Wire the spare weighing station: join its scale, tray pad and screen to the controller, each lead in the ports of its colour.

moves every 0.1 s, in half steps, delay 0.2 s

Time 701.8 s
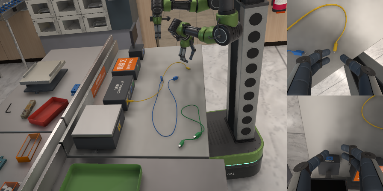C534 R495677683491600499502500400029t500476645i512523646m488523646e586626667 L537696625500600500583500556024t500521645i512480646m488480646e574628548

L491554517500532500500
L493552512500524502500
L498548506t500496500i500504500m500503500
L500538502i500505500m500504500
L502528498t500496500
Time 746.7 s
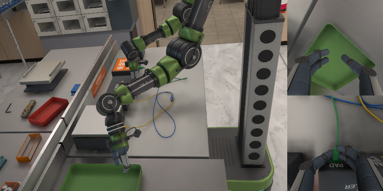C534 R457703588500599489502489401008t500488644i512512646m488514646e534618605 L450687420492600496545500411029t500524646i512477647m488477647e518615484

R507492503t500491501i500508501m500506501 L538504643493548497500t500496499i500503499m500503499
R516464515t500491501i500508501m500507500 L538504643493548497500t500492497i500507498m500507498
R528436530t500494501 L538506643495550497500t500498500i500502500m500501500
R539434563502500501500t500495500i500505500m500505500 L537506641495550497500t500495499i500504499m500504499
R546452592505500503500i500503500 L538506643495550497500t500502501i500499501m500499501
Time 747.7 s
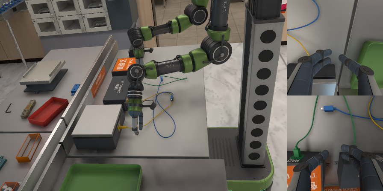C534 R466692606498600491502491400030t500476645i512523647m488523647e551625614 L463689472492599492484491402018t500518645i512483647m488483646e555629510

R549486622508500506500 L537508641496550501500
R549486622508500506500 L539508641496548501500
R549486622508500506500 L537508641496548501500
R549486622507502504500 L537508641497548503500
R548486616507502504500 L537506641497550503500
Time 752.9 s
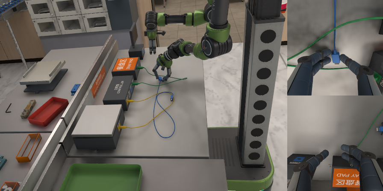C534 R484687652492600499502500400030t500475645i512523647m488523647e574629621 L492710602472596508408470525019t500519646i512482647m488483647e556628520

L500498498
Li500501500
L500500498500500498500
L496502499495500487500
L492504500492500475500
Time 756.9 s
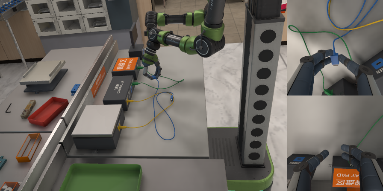C534 R484687652492600499502500400030t500475645i512523647m488523647e574629621 L482696583507600506414509449012t500515644i512487646m488485647e549627524

L447518459500422500500
L433530467500436500500
L422538475500452502500
L439532484500474502500
L465516490
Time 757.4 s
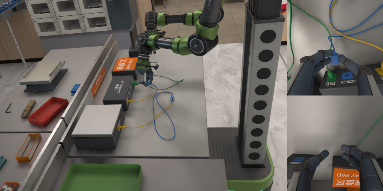C534 R484687652492600500502500400030t500475645i512523647m488523647e574629621 L472699573503600509455509411012t500515644i512487646m488485647e542626527

hold
L500498498
L502498500500500500500
hold
hold
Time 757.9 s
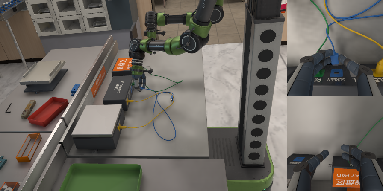C534 R484687652492600500502500400030t500475645i512523647m488523647e575629621 L464703571501600509465509407012t500515644i512487646m488485647e535623531

L486500503499498506500
L473502506501498512500
L467500508501498512500
L470500505
L476498502
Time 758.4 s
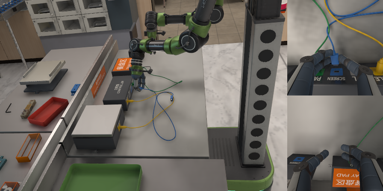C534 R484687652492600500502500400030t500475645i512523647m488523647e574629621 L462703572499600509466508406012t500515644i512487646m488485647e534623532

L482498500
L490498500
hold
hold
hold
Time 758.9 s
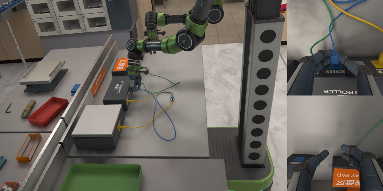C534 R484687652492600499502500400030t500475645i512523647m488523647e574629621 L457703573496599509466507406012t500515644i512487646m488485647e531621533

hold
hold
hold
hold
hold
hold
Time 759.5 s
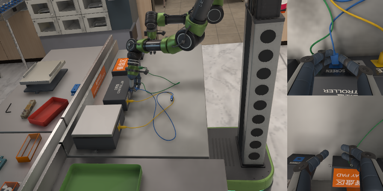C534 R484687652492600500502500400030t500475645i512523647m488523647e574629621 L456703573496599509466507406012t500515644i512487646m488485647e530621534

hold
L496498499
L492498500
L486498501
L482498502500500502500
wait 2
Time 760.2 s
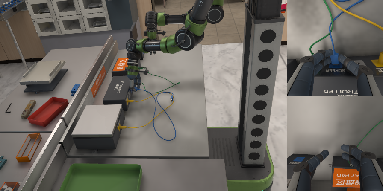C534 R484687652492600500502500400030t500475645i512523647m488523647e575629621 L456704573496599509466507406012t500515644i512487646m488485647e530621534

hold
L500498500
L508498498
hold
L508498498
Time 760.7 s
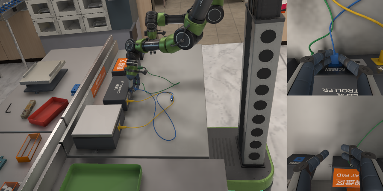C534 R484687652492600500502500400030t500475645i512523647m488523647e574629621 L455704573496599509466507406012t500515644i512487646m488485647e529620535

hold
hold
R512502462504484501500t500504500i500496500m500496500 L504498499
R519506426506468501500t500505500i500495500m500495500 Lt500493497i500505497m500507497
R524508394508456500500t500505500 L501498498t500501500i500497500m500499499
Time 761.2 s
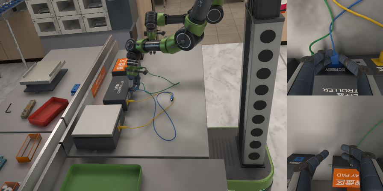C534 R484687652492600500502500400030t500475645i512523647m488523647e574629621 L455704573495599509466507406012t500515644i512487646m488485647e530621534

R526508385510452500500t500503499i500497499 L503492497t500507501i500491500m500493500
R526508383510450500500t500501500i500499500m500499500 L501464487t500508501i500490501m500493500
R526510383508450500500 L496434476500496500500t500507501i500493500m500494500
R526510385509452502500 L480430459498484500500i500496500m500496500
R526510383509452502500 L463448449496472501500m500498500
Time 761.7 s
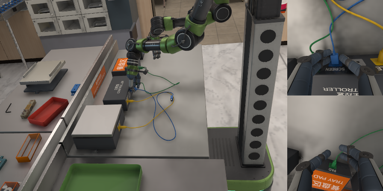C534 R488689633492600504529506405020t500481645i512518646m488518646e584628621 L455702572495599509466507406022t500520645i512481646m488480647e530621534

R528510384509452502500 L451468440496462501500
R526510383507450503500 L444478437494458501500
R526512385507450503500 L430478436495454505500m500508498
R524512383507450504500 L413474436496450509500m500520497
R520514384507452504500 L394470435497444513500m500533495
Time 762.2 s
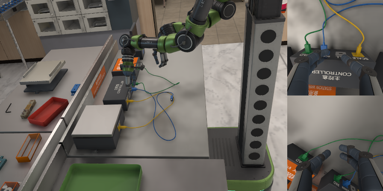C534 R494691609488599507560513421020t500481645i512518647m488518646e588628627 L452693562497600506482505402038t500524645i512477646m488460649e528621531

R485502516500508498500 L491508498500500498500t500510500i500490500m500531497 B500500500
L493510496501494498500m500533495
R479496567495528495500 Lm500536493
Lm500535491
Lm500537490
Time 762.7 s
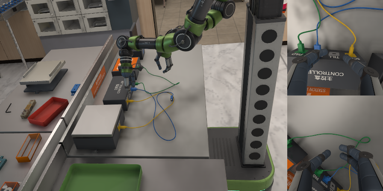C534 R496692600486599509570516431020t500481645i512518647m488518646e588628628 L451693559501600504482504402051t500530645i512471646m488453648e526620531

L493502489m500538490
L494500493m500529490
L498498499m500515495
R503500495 L508496498t500497500i500503500m500500504
R511502469502486501500 L532470486t500495500i500510500m500488508
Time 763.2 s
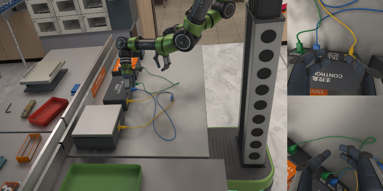C534 R495692602487599508568515428020t500481645i512518647m488518646e588628628 L451694558500600504487504401039t500534645i512467646m488487639e526620531

R519504434505472503500 L553440465i500506500m500486508
R523506404507460504500 L560428432499498502500t500495500i500505500m500489505
R523508390506454507500 L551436404499496502500t500495500i500504500
R524510385506454507500 L531456380499494502500t500495500i500503500
R525510387506452507500 L514474367499494502500t500497499m500502499
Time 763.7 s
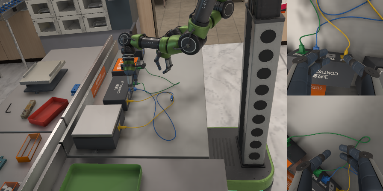C534 R497692594485598509576517437020t500481645i512518647m488518646e587628629 L457687553499600504488503401035t500529645i512474646m488480646e534624526

R523510388506452507500 L502486362499494504500t500498500m500499500
R523510390504452507500 L497490359497496505500m500499500
R525510389504454507500 L499490358497494505500
R525508389504454507500 L500490360
R525508389502454508500 L498490361497494505500
